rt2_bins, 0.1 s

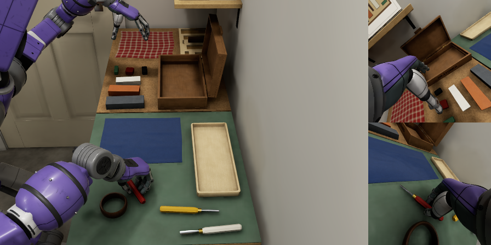R 486 -181 865, 0 0 -100, 76 65 0, 12, tips 15 32 125, 21 61 126, 4 59 125, -13 56 121. L 441 379 1032, 0 0 -100, -100 0 0, 96, tips 15 12 123, 21 -106 124, 4 -106 125, -13 -107 122. Base. Camera 593 -787 1634, 3 75 -66, 100 -3 2

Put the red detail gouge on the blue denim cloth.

0 128 128 128 128 128 128 255 128 127 129 128 128 128 128 128 128 128 127 127 128 128 128 128 128 128 0 128 128 128 128 128 128 128 128 128 128 128 128 128 128 128
